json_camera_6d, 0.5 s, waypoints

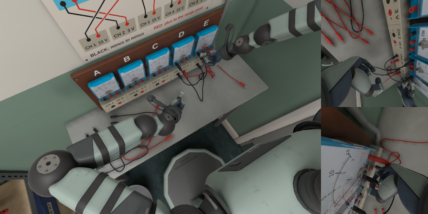R 177 -225 762, -94 -2 34, 33 20 92, 1, tips 14 30 89, 16 50 91, 5 36 57, -9 35 49. L 87 -48 662, 53 -76 37, 7 -40 -92, 11, tips 14 -23 90, 15 -56 91, 5 -36 63, -9 -34 55. Base. Camera 762, -1 -38 -93
{"right": {"position": [0.177, -0.225, 0.762], "rotation": [0.081, -0.980, 0.180, 0.329, 0.196, 0.924], "gripper": 0.001, "thumb": [0.014, 0.030, 0.089], "index": [0.016, 0.050, 0.091], "middle": [0.005, 0.036, 0.057], "ring": [-0.009, 0.035, 0.049]}, "left": {"position": [0.087, -0.048, 0.662], "rotation": [-0.844, -0.512, 0.161, 0.066, -0.396, -0.916], "gripper": 0.011, "thumb": [0.014, -0.023, 0.090], "index": [0.015, -0.056, 0.091], "middle": [0.005, -0.036, 0.063], "ring": [-0.009, -0.034, 0.055]}, "base": [0.000, 0.000, 0.000]}

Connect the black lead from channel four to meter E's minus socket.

{"right": {"position": [0.190, -0.222, 0.756], "rotation": [0.063, -0.983, 0.170, 0.330, 0.182, 0.926], "gripper": 0.010, "thumb": [0.015, 0.024, 0.090], "index": [0.014, 0.056, 0.091], "middle": [0.005, 0.037, 0.062], "ring": [-0.009, 0.033, 0.058]}, "left": {"position": [0.087, -0.048, 0.662], "rotation": [-0.844, -0.512, 0.161, 0.066, -0.396, -0.916], "gripper": 0.011, "thumb": [0.014, -0.023, 0.090], "index": [0.014, -0.056, 0.091], "middle": [0.005, -0.036, 0.063], "ring": [-0.009, -0.034, 0.056]}, "base": [0.000, 0.000, 0.000]}
